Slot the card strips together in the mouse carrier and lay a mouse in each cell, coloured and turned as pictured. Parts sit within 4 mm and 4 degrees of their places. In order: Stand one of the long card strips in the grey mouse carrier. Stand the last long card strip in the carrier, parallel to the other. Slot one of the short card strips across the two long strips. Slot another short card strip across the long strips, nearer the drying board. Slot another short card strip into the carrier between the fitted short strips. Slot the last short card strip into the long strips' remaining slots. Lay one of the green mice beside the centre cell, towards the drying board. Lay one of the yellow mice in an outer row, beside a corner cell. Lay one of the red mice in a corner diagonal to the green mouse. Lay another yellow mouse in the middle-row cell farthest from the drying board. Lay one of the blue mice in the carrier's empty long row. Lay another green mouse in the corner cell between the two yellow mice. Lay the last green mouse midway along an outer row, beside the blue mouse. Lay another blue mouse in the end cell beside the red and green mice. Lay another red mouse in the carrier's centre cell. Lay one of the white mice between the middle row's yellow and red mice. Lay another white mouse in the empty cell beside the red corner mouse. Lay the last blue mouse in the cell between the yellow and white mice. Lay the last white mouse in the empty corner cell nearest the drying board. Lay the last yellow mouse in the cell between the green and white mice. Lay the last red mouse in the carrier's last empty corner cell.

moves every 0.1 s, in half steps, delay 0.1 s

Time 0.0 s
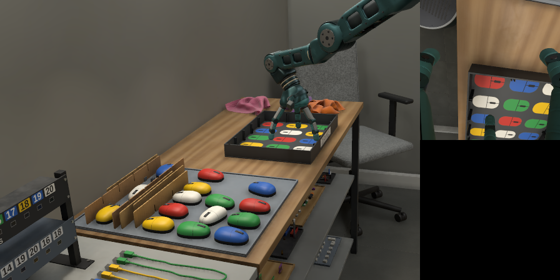C519 R562644683500600500431500572148t500416653i573542653m427542653e589561649

hold
B500500505
B501500518
B503500535
R497500497 B504500550
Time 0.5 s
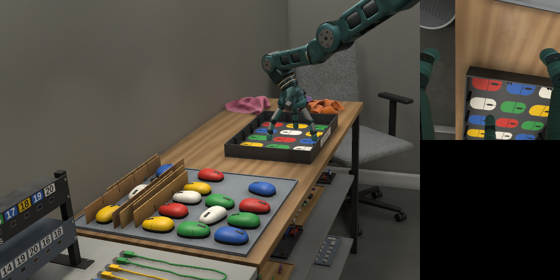C519 R558644680500600500428500570148t500416653i573542653m427542653e587561648

B504500560
B504500566
B505500567
B505500562
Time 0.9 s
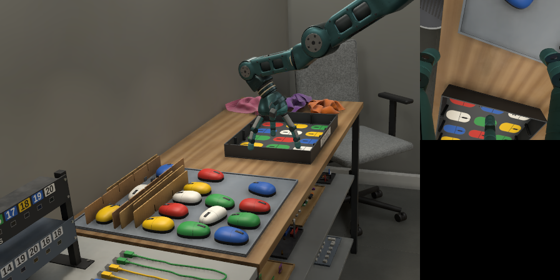C519 R537644660500600500415500553148t500416653i573542653m427542653e572562634

B504500553
B503500540
B502500523
R501500502 B502500510
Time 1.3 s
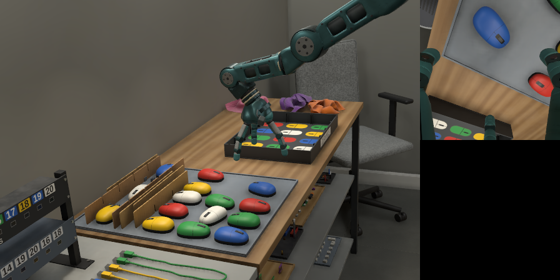C519 R527644647500600500409500542148t500416653i573542653m427542653e565562626

R501500504 B508500513
B518500528
B528501546
R491506499 B535502559
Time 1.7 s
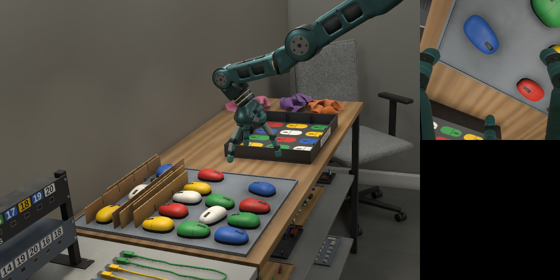C519 R520644642499600500407499537148t500416653i573542653m427542653e559561623

B539502566
R496502495 B540503566
B537502561
B531502550
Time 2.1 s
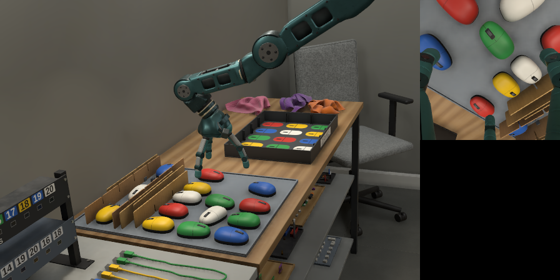C519 R493645621500600500402500518148t500416653i573542653m427542653e538561611

B523501537
B513501521
R503498503
R506496504
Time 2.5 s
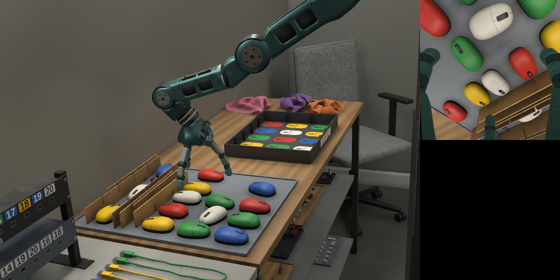C519 R482645610500600500400500508148t500416653i573542653m427542653e525561602

hold
hold
hold
hold
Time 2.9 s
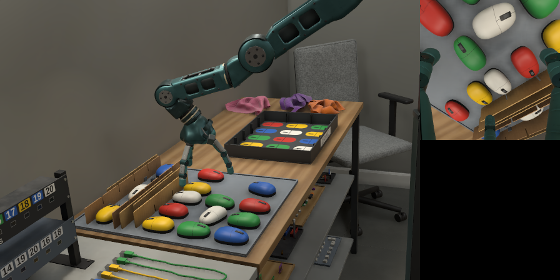C519 R484644611500600500400500509148t500416653i573542653m427542653e526562603

R490496501501488502500t500505500i495497500m505497500 B500500500
R484488501503476503500t500511500i491495500m509495500
R475480502504466505500t500511500i490494500m510494500
R469476502506458506500t500509500i491495500m509495500
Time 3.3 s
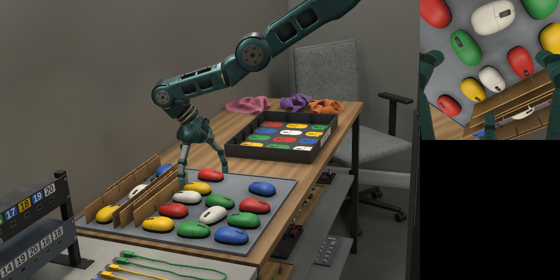C519 R481643611498600501400498497136t500424653i566538653m434538653e525560602

R461472502508450506500t500506500i491495500m509495500
R458468501508446506500t500505500i491495500m509495500
R454460502508442506500t500506500i491495500m509495500
R454456502510440505500t500507500i491495500m509495500
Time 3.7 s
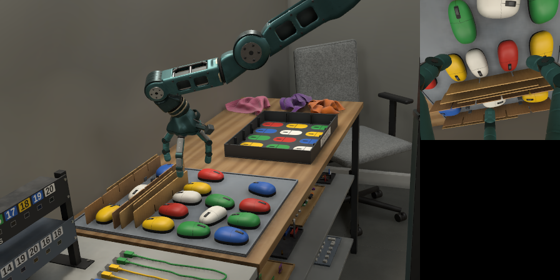C519 R472636612493600504409495459114t500432653i555532653m445532653e523558598

R453452505510438505500t500508500i490494500m510494500
R453450503512436505500t500508500i490494500m510494500
R451448503514434504500t500508500i490494500m510494500
R449446504514432504500t500508500i490494500m510494500
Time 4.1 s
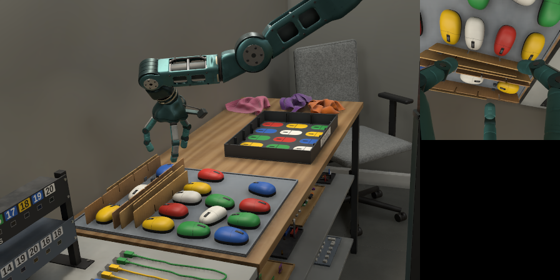C519 R461625613486599507439497421090t500442653i544525653m456525653e523559594

R449444506514432504500t500508500i490494500m510494500
R449442506516432503500t500508500i489494500m511494500
R449440506518432503500t500511500i489494500m511494500
R449442506519432500500t500512500i489493500m511493500
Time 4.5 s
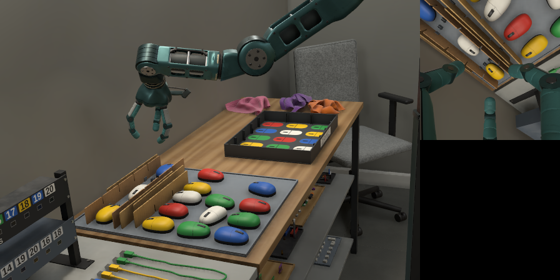C519 R450612614480597510486507401065t500452653i532518653m468518653e525561591

R450444508521432500500t500512500i489493500m511493500
R448444508521434500500t500513499i489494499m511494499
R449444510521436500500t500513499i494497499m506497499
R447446511523438499500t500513500i495497500m505497500
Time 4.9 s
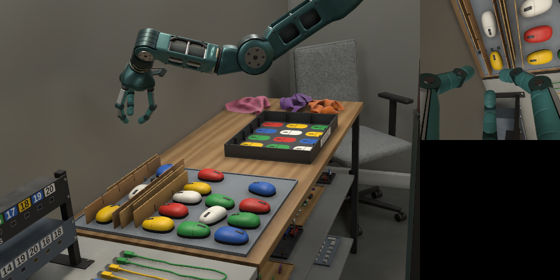C519 R438600616475596513535521409035t500467653i519511653m481511653e524560592

R447450513523442501500t500512500
R446456515523444501500t500502499i495497498m505497498
R445460518521448501500t500508496i487492493m513492493
R447464519520454502500t500501500i498499499m502499499
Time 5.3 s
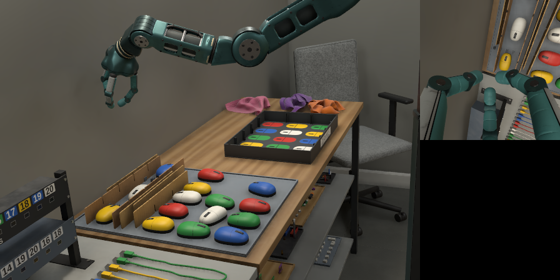C519 R426589619469593517570535438020t500478652i515508652m486508652e521555594

R446470522516462505500t500508498i493496497m507496497
R450478520513470508500t500512495i489493493m511493493
R471488516506482506500t500499502i506503503m494503503
R491496505t500495503
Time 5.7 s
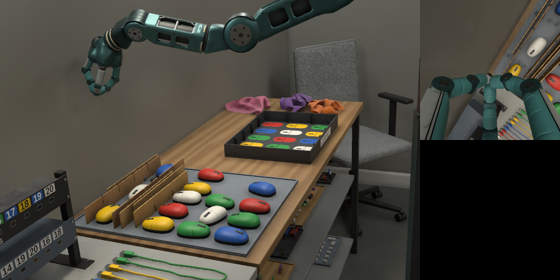C519 R415583623461590519582543462000t500489648i506504648m494504648e517547599

hold
hold
R500502500
hold
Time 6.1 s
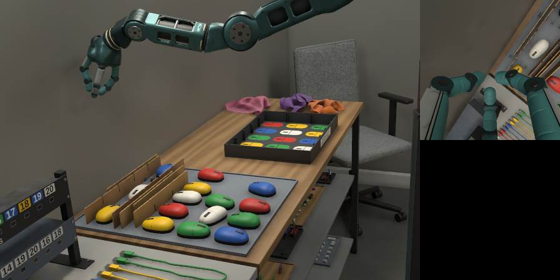C519 R414583623460590518582544463019t500482652i515509652m485509652e517546600

R500504500
R500512500e500514500
R500522500e500526500
R500530500e500532500
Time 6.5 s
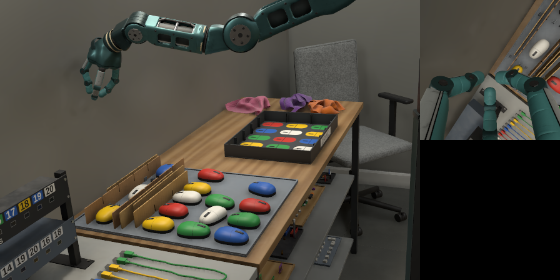C519 R414585623460590518582544463019t500482652i515509653m485509653e517547600

R500534500e500536500
R500544500e502542499
R500552500e502546499
R500554500e502546499
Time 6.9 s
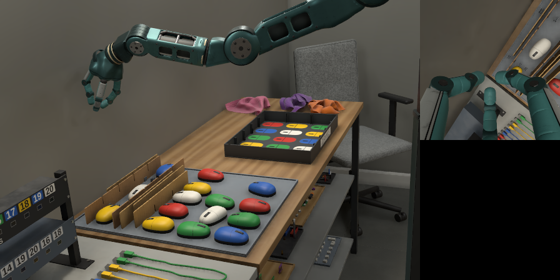C519 R414594623460590518582544463019t500482652i515509653m485509653e517555600

R500548500e502544499
R500540500e500542500
R500542500e500544500
R500544500e500544500
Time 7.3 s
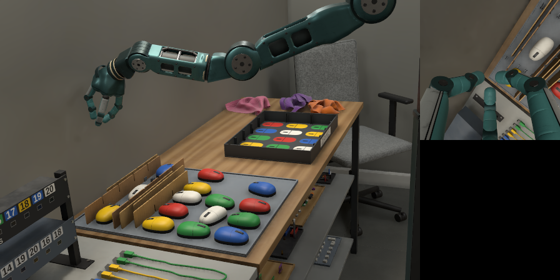C519 R414604623460590518582544463019t500482652i515509653m485509653e517565600

R500544500e500544500
R500544500e500544500
R500542500e500544500
R500542500e500544500
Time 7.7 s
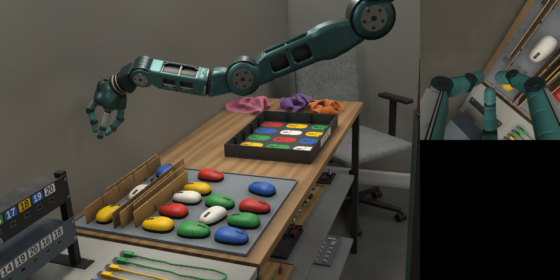C519 R414614623460590518582544463019t500482652i515509653m485509653e517575600

R500542500e500544500
R500544500e500544500
R500544500e502546499
R500544500e500546500
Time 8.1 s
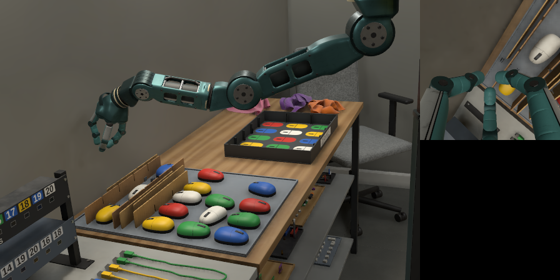C519 R414624623460590518582544463019t500482652i515509653m485509653e517584600

R500546500e500546500
R500544500e500546500
R500544500e500546500
R500546500e500546500
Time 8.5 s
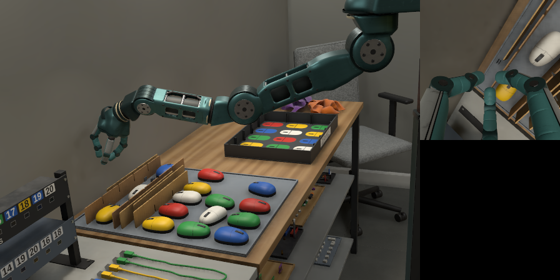C519 R414635623460590518582544463019t500482652i515509653m485509653e517597600

R500546500e500546500
R500546500e500546500
R500544500e500546500
R500544500e500546500
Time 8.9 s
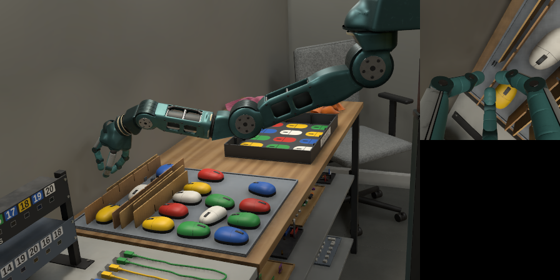C519 R414644623460590518582544463019t500482652i515509653m485509653e517604600

R500538500e500544500
R500532500e500542500
R500522500e500530500
R500514500e500516500
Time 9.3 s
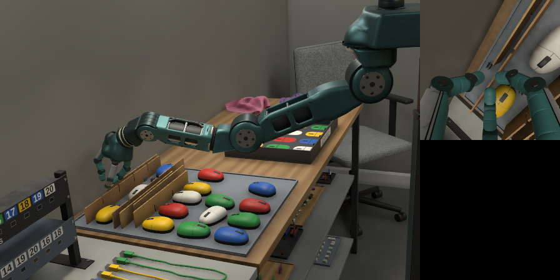C519 R414652623460590518582544463020t500482652i515509653m485509653e517614600

hold
hold
hold
hold
R501508497499500498500
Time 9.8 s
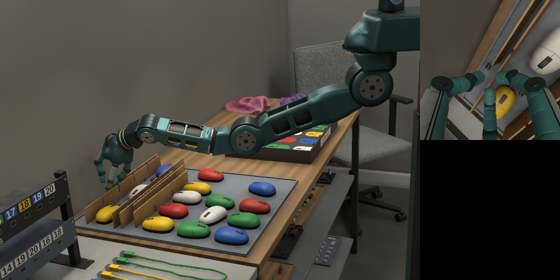C519 R414653623460590518582544463020t500482652i515509653m485509653e517616600

R501514496498500494500
R499516496498500494500
R499516496496500495500
R499522496
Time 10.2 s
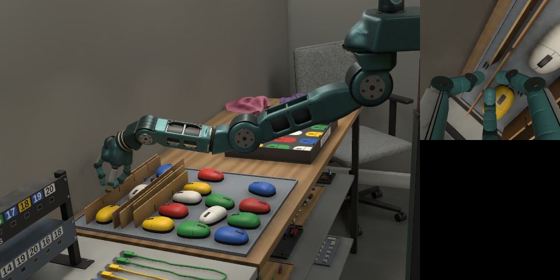C519 R414655623463591517583541463020t500482652i515509653m485509653e516614600

R500524500
R500526500
R500522500
R500512500
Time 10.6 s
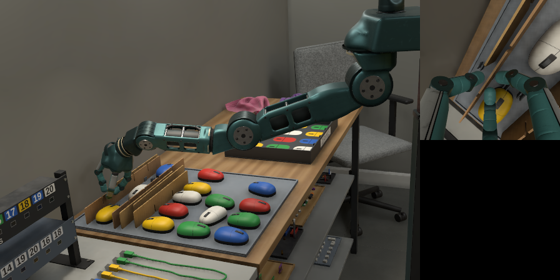C519 R414660622464592516584539462020t500482652i515509653m485509653e516612600

R500508500
hold
hold
hold
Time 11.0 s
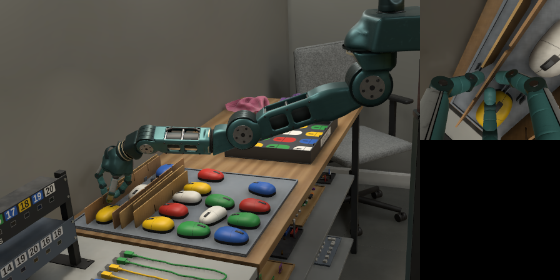C519 R414662622464592516584539462020t500482652i515509653m485509653e515612600

Rt500504500i496497500m504497500
hold
Rt500504500i495497500m505497500
Rt500504501i495497500m505497500
Rt500504501i495497500m505497500
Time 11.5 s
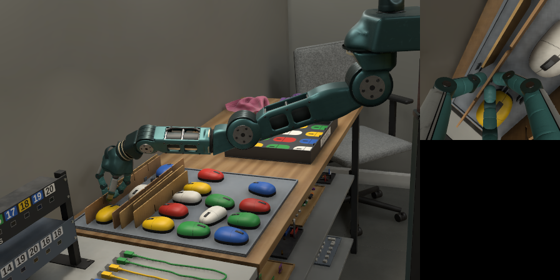C519 R414662622464592516584539462010t500486653i511506653m489506653e515612600

Rt500500499i495497500m505497500
R500502500t500500499i494496499m506496499
Rt500508496i492496495m508496495
Rt500517492i484491488m516491488
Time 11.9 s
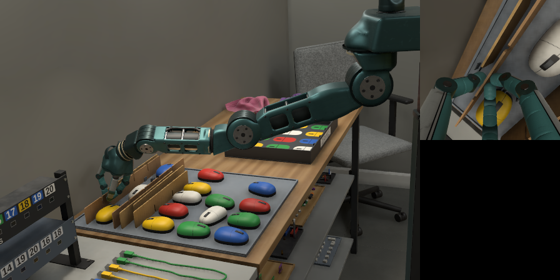C519 R414662622464592516584539462006t500485653i508504654m492504654e515612600

Rt500525487i476486480m524486480
R498496501t500525486i475485479m525485479
R498492501i476486480
R496486501
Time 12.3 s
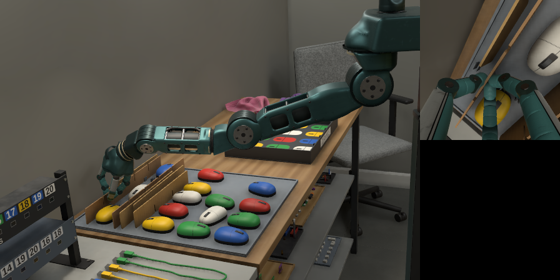C519 R415662622465592516584538462001t500487653i505503651m494503651e515612600

R496484501m523486481
R500482500i477487481
R506482498
R510480497
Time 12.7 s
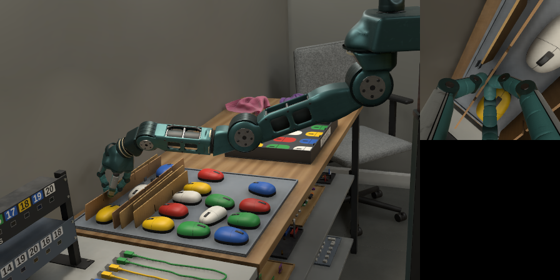C519 R416660622465592515584539462000t500488653i505503651m495503651e516613599

R515480493
R515470493
R511458494
R503452497
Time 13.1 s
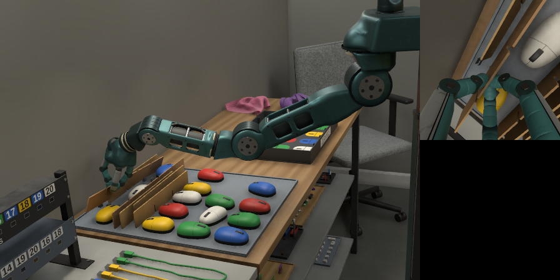C519 R418654621464592516584539462000t500489652i505503651m495503651e518619599

R500454500
R498466501
hold
hold
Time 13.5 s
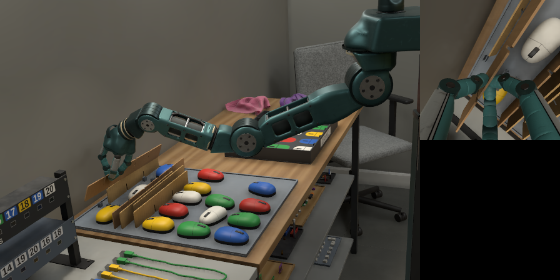C519 R418646621464592516584540462000t500489652i505503651m495503651e517617599

R500500500
hold
R500494500
R500482500
R502474499499506498500
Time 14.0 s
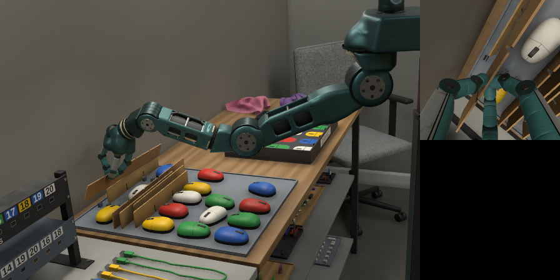C519 R418646621464592516584539462000t500489652i505503651m495503651e517616599

R507472496495514497500
R512468492491522497500
R516464491486532496500
R521460487482544495500
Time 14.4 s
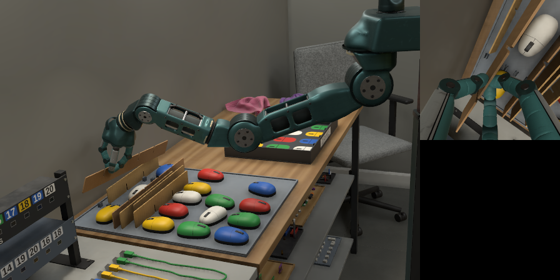C519 R420640620467593516580537453000t500489652i505503651m495503651e515612598

R525458481477554495500
R529458478473558496500
R531462478474560498500
R528468476472560498500
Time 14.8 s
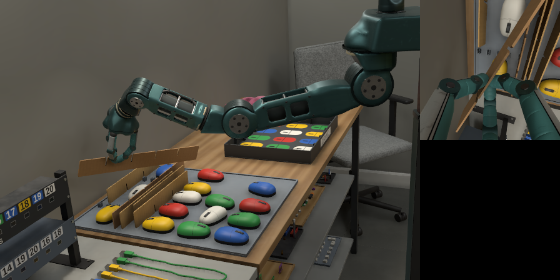C519 R425631616475596510557524421000t500489652i505503651m495503651e512601594

R526472475470560499500
R524478476470560499500
R523484474469558502500
R519488473470558504500
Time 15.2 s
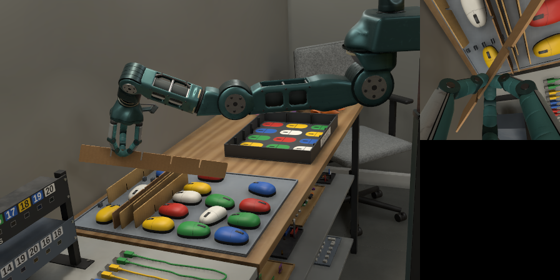C519 R431624609477597499510501400000t500489652i505503651m495503651e510584592

R515494474470558505500
R510500472468558506500
R503510472469558508500
R498512469471558509500
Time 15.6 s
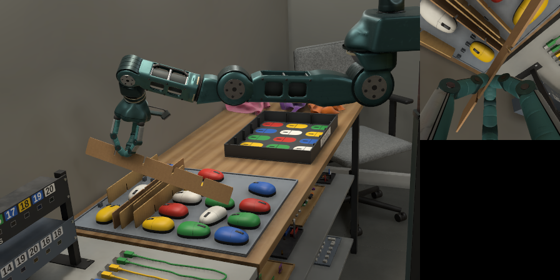C519 R433624603469594488467477408000t500489652i505503651m495503651e510577593

R493522466471558509500
R488526464474560511500
R486530464478562511500
R486530463480562511500
